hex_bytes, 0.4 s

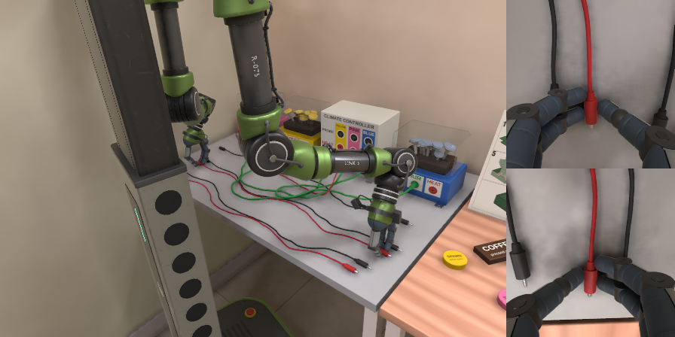R 270 684 734, 4 100 0, 66 -2 75, 11, tips 0 -15 146, 12 13 147, -12 13 147. L -289 684 1312, 0 100 4, -77 3 -64, 11, tips 0 15 146, 12 -13 147, -12 -13 147. Base. Camera 701, -5 49 87, 100 10 0

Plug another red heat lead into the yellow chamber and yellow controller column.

800804801800800800FFF8008EB77180074A7A680074B7A77FF7FC802800800800FFF8007147728008BC7A18008DA7A2800800800
